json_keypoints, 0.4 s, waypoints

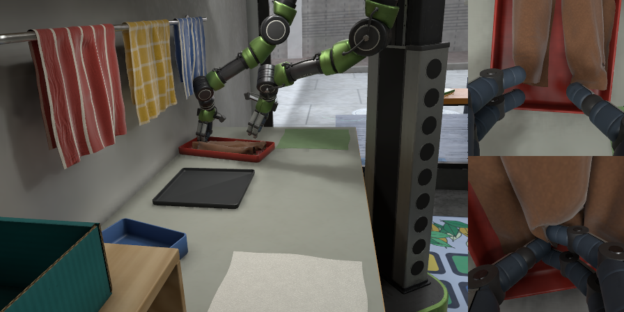R 504 -446 25, 22 -3 -98, 71 69 14, 0, tips 0 -4 145, 12 9 147, -12 2 147. L 364 -226 101, 24 -31 -92, -75 -67 3, 36, tips 0 27 146, 12 -26 147, -12 -26 147. Base. Camera 950 1105 515, -33 -89 -33, -93 37 -6
{"right": {"points": [478.1, -442.5, 141.7, 496.9, -452.8, 23.2, 511.1, -439.0, 26.0], "thumb": [0.0, -4.4, 145.4], "index": [11.5, 8.8, 146.9], "middle": [-11.5, 1.9, 146.6]}, "left": {"points": [335.4, -188.2, 211.7, 343.0, -244.4, 102.3, 384.9, -207.0, 100.5], "thumb": [0.0, 27.3, 145.6], "index": [11.5, -26.1, 146.8], "middle": [-11.5, -26.1, 146.9]}, "base": [0.0, 0.0, 0.000]}

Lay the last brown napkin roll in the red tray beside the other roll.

{"right": {"points": [476.9, -443.2, 152.9, 491.1, -457.7, 34.2, 505.5, -443.9, 35.9], "thumb": [0.0, 6.0, 140.1], "index": [11.5, -1.3, 143.2], "middle": [-11.5, -5.6, 143.3]}, "left": {"points": [335.3, -188.3, 211.7, 343.1, -244.6, 102.3, 385.0, -207.1, 100.5], "thumb": [0.0, 27.3, 145.5], "index": [11.5, -26.2, 146.7], "middle": [-11.5, -26.2, 146.8]}, "base": [0.0, -0.1, 0.000]}
